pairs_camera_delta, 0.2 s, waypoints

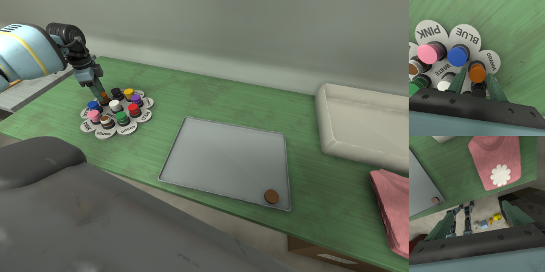R 395 101 217, 0 62 78, 91 33 -26, 110. L -412 -167 655, 0 62 78, -30 -75 59, 47. Base. Head 25 52. Camera 1316, 0 -62 -78

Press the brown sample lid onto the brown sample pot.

R: position x=+0 y=+0 z=+0 | L: position x=+8 y=-6 z=-16 rotation rx=+0.0 ry=+0.3 rz=+0.4 | base forward=+0 left=+0 turn_left=+0.0
